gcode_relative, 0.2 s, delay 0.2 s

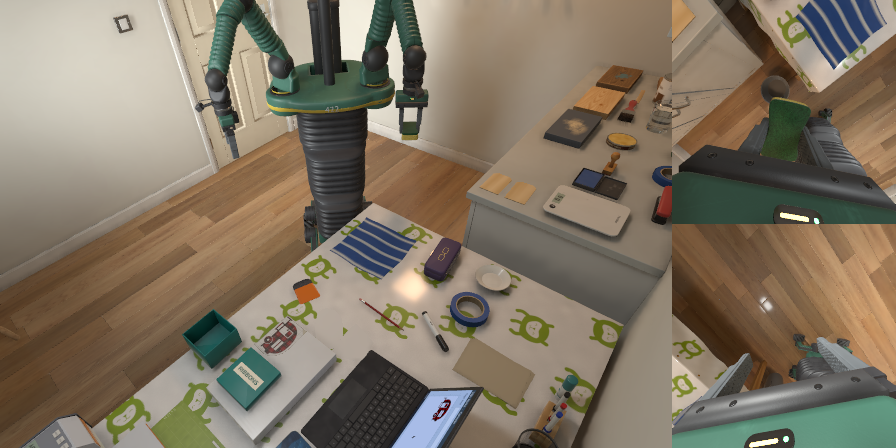R 399 -392 264, 1 -3 -100, -94 -33 0, 110. L 427 281 295, 0 0 -100, -13 -99 0, 49. Base. Camera 1736 -13 1026, -75 0 -67, 5 100 -6

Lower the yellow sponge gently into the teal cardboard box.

T2 G91 G1 X0.0 Y0.0 Z0.0 A0.0 B0.0 C0.0 S47.1
M100 (base) 33.2 -37.0 1.8
